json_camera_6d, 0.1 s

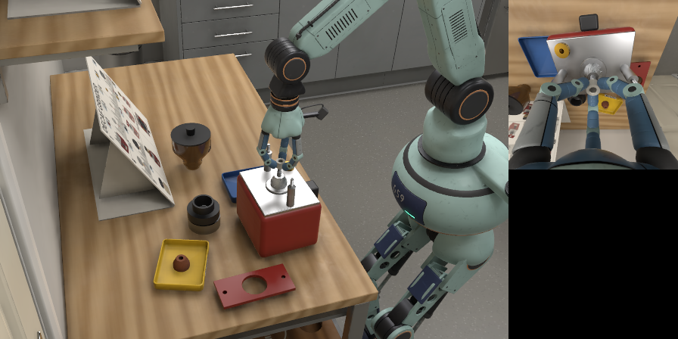R 59 -18 1313, -2 79 61, -24 59 -77, 15, tips 0 -16 146, 13 8 146, -14 7 146. Base. Camera 1002, 2 -79 -61
{"arm": {"position": [0.059, -0.018, 1.313], "rotation": [0.970, 0.167, -0.177, -0.242, 0.592, -0.768], "gripper": 0.015, "thumb": [0.000, -0.016, 0.146], "index": [0.013, 0.008, 0.146], "middle": [-0.014, 0.007, 0.146]}, "base": [0.000, 0.000, 0.000]}

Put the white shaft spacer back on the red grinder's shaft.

{"arm": {"position": [0.059, -0.008, 1.321], "rotation": [0.970, 0.167, -0.177, -0.242, 0.592, -0.769], "gripper": 0.000, "thumb": [0.000, -0.006, 0.142], "index": [0.000, 0.000, 0.139], "middle": [0.000, 0.000, 0.139]}, "base": [0.000, 0.000, 0.000]}
